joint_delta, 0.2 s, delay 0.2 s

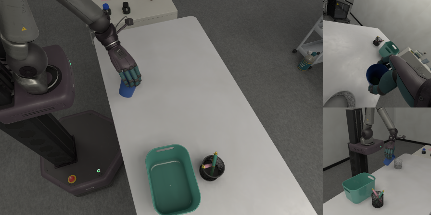R joints -1 17 18 135 108 -56 -35, 382 -51 873, 7 -16 -98, 34 -92 17, 61, tips 16 8 124, 21 83 125, 4 86 125, -12 82 121, -28 81 110. Torso joints 614. Camera 312 -598 1574, 17 47 -87, 95 -32 2

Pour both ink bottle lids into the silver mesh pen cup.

R497488530488519497280485t499523497i500487499m500493499r501496499
